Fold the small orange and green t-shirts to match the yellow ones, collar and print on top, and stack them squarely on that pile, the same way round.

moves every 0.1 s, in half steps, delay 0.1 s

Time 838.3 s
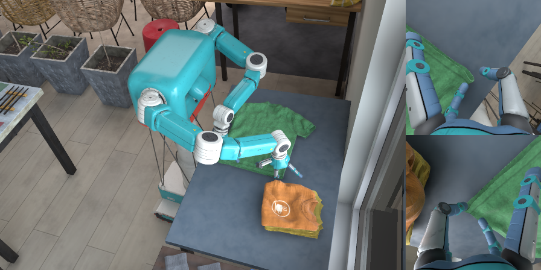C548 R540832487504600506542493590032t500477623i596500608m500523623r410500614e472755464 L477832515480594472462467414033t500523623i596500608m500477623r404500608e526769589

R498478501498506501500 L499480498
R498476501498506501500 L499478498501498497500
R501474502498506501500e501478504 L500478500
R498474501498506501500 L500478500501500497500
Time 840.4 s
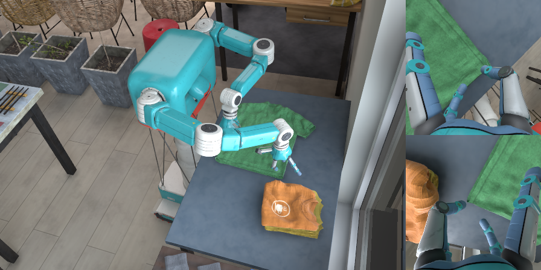C548 R541820488501600502568498574040t500474623i596500608m500527623r410500614e474746466 L493817525490596476471474408040t500527623i596500608m500473623r404500608e536757599

R502492506499530503500 L578482547504484494500
R504494505498530501500 L577486545506484494500
R503494503498530501500 L579490542507484495500
R504496505498530501500e508492512 L584494538507480495500
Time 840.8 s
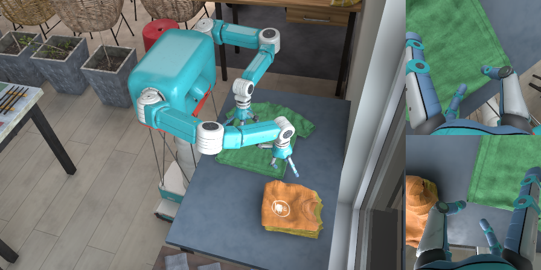C548 R541819489500600501583500556040t500473623i596500608m500527623r410500614e475746468 L510813536497598478481478404040t500527623i596500608m500473623r404500608e544753611

R503498509498530501500 L588496539508478497500
R504498511500530500500 L592496538508476497500
R506498511500530500500 L593496535509476497500
R506500511500532500500 L595498534510478499500
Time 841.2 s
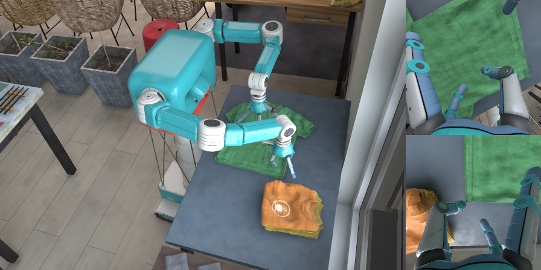C548 R542819490500600500593501536040t500473623i596500608m500527623r410500614e476745470 L530813544502599483496483402040t500527623i596500608m500473623r404500608e548751622

R507502513500532500500 L598498531508478499500
R507502513500530500500 L595498528508476497500
R505500513500530500500 L590496521509476497500
R504500511500530500500 L584496515509476497500
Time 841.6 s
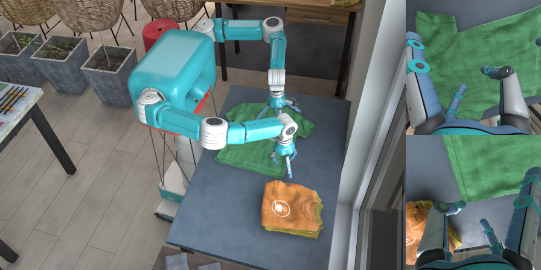C548 R544820492499600500599501514040t500473623i596500608m500527623r410500614e478746472 L551813552505599490513490401040t500527623i596500608m500473623r404500608e549751628

R504502511500530500500e509496514 L577496509508478497500
R505504509500532500500 L570500507506480500500e495496480
R505504507499532498500 L565504503503482501500e495500479
R502506506499532498500 L561508498500482500500e494510477
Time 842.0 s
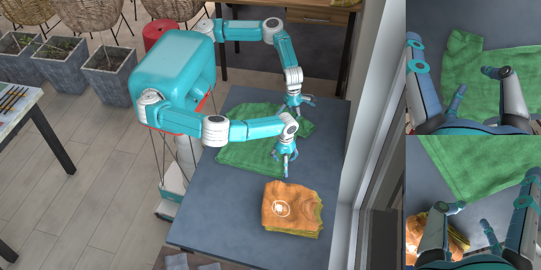C548 R546821495499600500600501490040t500473623i596500608m500527623r410500614e480745475 L568813555506600498529496404040t500527623i596500608m500473623r404500608e549750626

R502508506500532500500 L557514499501482502500e492522477
R504506505500530500500 L548516498501484502500
R502508506500528500500 L539518497500486500500
R499506504500522500500 L532514495498490501500
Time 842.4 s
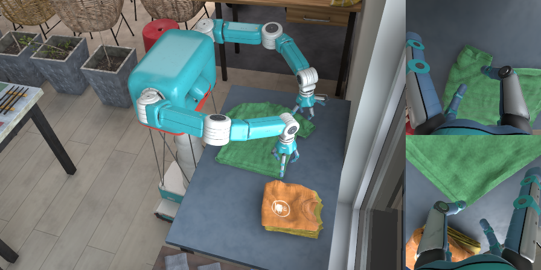C548 R547823496500600500594500467040t500473623i596500608m500527623r410500614e481746476 L580816555504600499541497409040t500527623i596500608m500473623r404500608e547754620

R499504503500518500500 L526512495498492501500
R501504502500514500500 L518508496500492500500
R501502502500510500500 L511504496500494500500
L506500498
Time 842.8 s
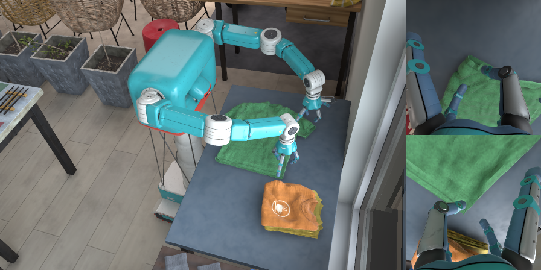C548 R547825496499600500589500454040t500473623i596500608m500527623r410500614e482747477 L586820554504600499548497412040t500527623i596500608m500473623r404500608e545757614

R498496501500502500500
L498498501
hold
hold
hold
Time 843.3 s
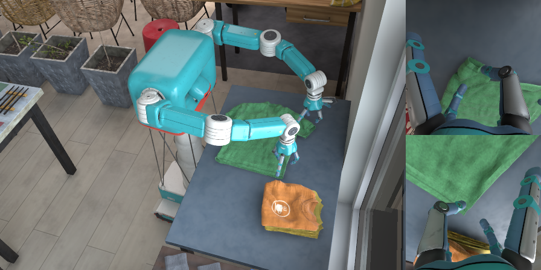C548 R547825496499600500587501451040t500473623i596500608m500527623r410500614e482747477 L587820553504600499549497413040t500527623i596500608m500473623r404500608e544757613

R496500499 L499504503500494500500
R493506498499502498500 L499512503501488502500
R490512497 L499522503501482502500
R490516497500502500500 L499530504501478502500
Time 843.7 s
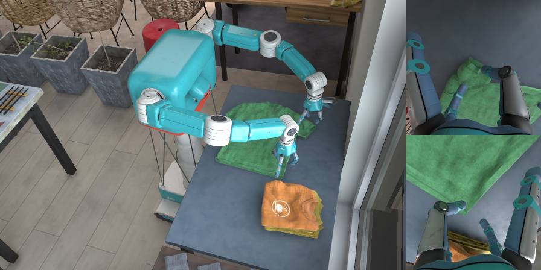C548 R546826496500600500587500451040t500473623i596500608m500527623r410500614e482747477 L587822554503600499554498416040t500527623i596500608m500473623r404500608e544758613

R493520498500504500500 L498534505501478502500
R494524500 L497536503501480502500
R494528500500502500500 L499538503500486500500
R496532499500502500500 L499536503500492500500
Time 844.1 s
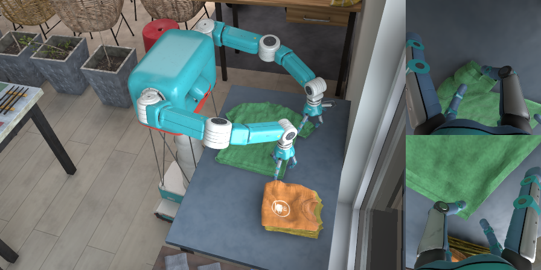C548 R545831495500600500586500449040t500473623i596500608m500527623r410500614e481750476 L587831554502600500566499425040t500527623i596500608m500473623r404500608e543763611

R498528501 L497532503500496500500
R498522501499502498500 L496524501500496500500
R498510501 L498510501
hold
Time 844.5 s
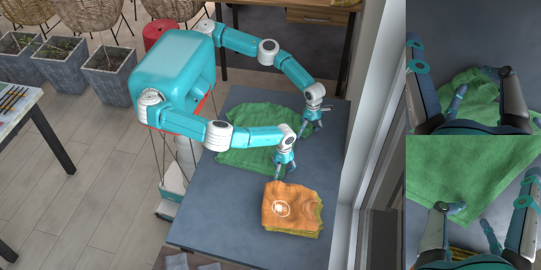C548 R545837495500600500585499448040t500473623i596500608m500527623r410500614e482754476 L587837555501600500569499428040t500527623i596500608m500473623r404500608e542767609

hold
L498498501
R498500501 L498500501
R498502501 L498502501
R498504501 L498504501
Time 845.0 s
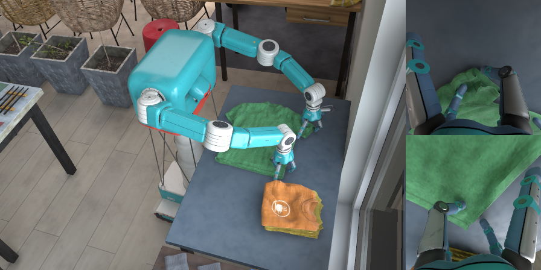C548 R545838495500600499585499448040t500474623i596500608m500527623r410500614e482754476 L587838555502600500569499427040t500527623i596500608m500473623r404500608e541768609

R500504500 L498504501
R500504500 L498504501
hold
R498504501 L500504500
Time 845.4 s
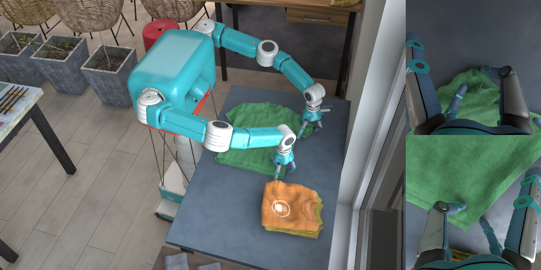C548 R545838495500600500585499448039t500474623i596500608m500527623r410500614e482755477 L587838555502600500569499427039t500527623i596500608m500474622r404500608e541768609

Rt500499500
R500504500 Lm500499501
R500504500
R500504500500500500500 L500504500497500499500m500498501
Rt500499501 Lm500498502
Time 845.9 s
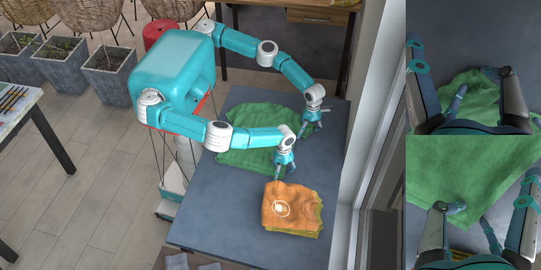C548 R545839495500600500585500448039t500474622i596500608m500527623r410500614e482755477 L587838555501600500569499427039t500527623i596500608m500474622r404500608e541768608

hold
hold
R498504501t500503501m500495500r494500495 Lt500495500m500503501
L498504501m500504500
R498504501t500504501m500495500 Lt500495500
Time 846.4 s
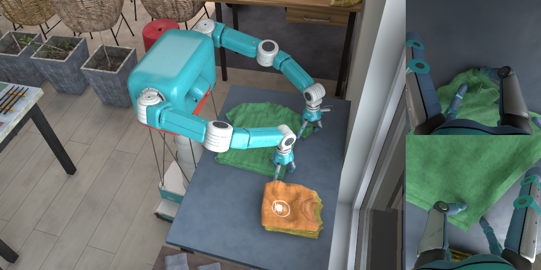C548 R545839496500600500585500448036t500475623i596500608m500525623r408500612e482755477 L587838555502600500569499427036t500524623i596500608m500475623r404500608e541768609

R498504501t500504500m500494500r497500497 L499504503t500495500m500504500
R497502499t500505500m500494500 L499502503t500495500m500503501
R497502499t500505500m500494500 L497502503t500495500m500503501
R496504499m500494499 Lt500495500m500503501
